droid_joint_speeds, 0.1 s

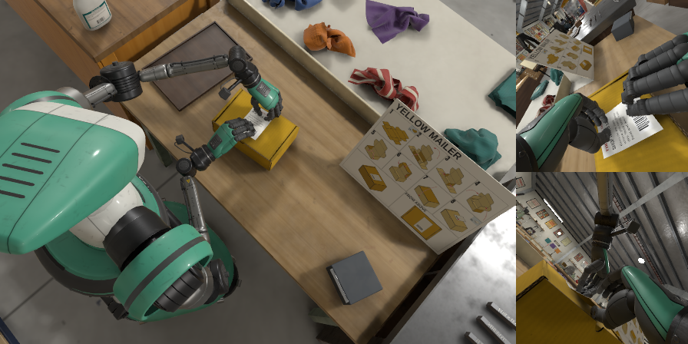R joints 10 9 -60 99 -87 -69 78, 462 14 114, 85 -25 -46, 49 8 87, 24, tips 17 25 124, 21 64 125, 4 63 125, -12 64 122, -27 66 109. L joints 56 22 -51 75 74 -69 -39, 545 19 98, 0 -2 -100, -26 97 -2, 11, tips 17 -36 122, 21 -61 124, 4 -63 124, -12 -67 122, -27 -69 110. Torso joints 310. Base. Camera 82 -346 1183, 27 20 -94, 71 -70 5

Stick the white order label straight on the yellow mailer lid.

[-0.10, 0.06, -0.05, 0.13, -0.05, -0.06, -0.03, 0.76, 0.000, 0.000, 0.000, 0.000, 0.000, 0.000, 0.000, 0.000, 0.000, 0.000, 0.000, 0.000, 0.000, 0.000, 0.000, 0.01, -0.01, 0.00, -0.03, 0.00, 0.00, -0.01, 0.79, 0.000, 0.000, 0.000, 0.000, 0.000, 0.000, 0.000, 0.000, 0.000, 0.000, 0.000, 0.000, 0.000, 0.000, 0.000, 0.000, 0.000, 0.000, 0.00]
